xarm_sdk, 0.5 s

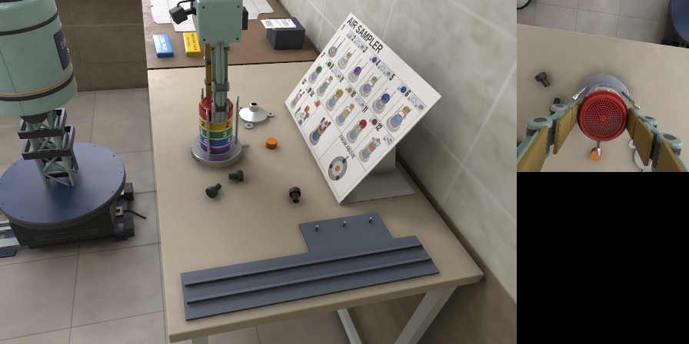R 549 -588 146, 0 0 -100, 0 100 0, 77. Base. Camera 430 -1360 632, 22 72 -66, 97 -23 7
arm.set_servo_cartesian([548.9, -588.2, 145.7, 179.8, 0.0, -179.7])
arm.set_gripper_position(371)
base.move(0.0, 0.0, 0.0)

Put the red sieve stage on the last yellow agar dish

arm.set_servo_cartesian([548.7, -588.0, 143.7, 179.8, 0.0, -179.7])
arm.set_gripper_position(425)
base.move(-0.1, -0.1, 0.0)
